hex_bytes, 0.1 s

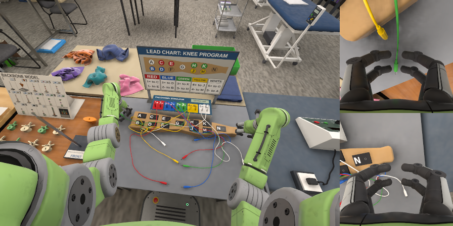R 412 675 341, 7 97 25, 96 0 -29, 19, tips 18 -18 131, 18 18 131, -18 18 130, -18 -18 131. L -312 771 511, 0 100 -1, -63 -1 -77, 19, tips 18 18 131, 18 -18 130, -18 -17 130, -18 17 130. Base. Camera 1544, 0 82 57, 100 0 0

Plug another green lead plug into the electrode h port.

800800800800800800D978008008008008008008008008008008008007FC805836800800800D8E800800800800800800800800800800800800800800800
